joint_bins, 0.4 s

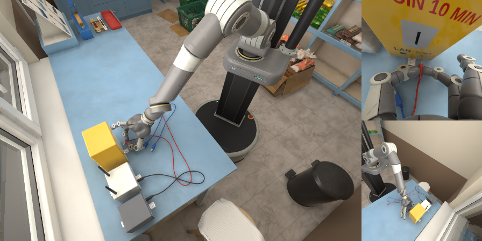R joints 7 53 -18 102 14 -15 91, 709 -309 791, 53 -41 -74, -41 -89 20, 4, tips 0 -16 158, 30 94 176, 0 11 161, -30 94 176. Torso joints 729. Camera 896 117 1561, -46 -29 -84, -53 85 0

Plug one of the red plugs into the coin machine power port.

129 129 128 129 131 115 131 1 128 128 128 128 128 128 128 128 128 128 128 128 128
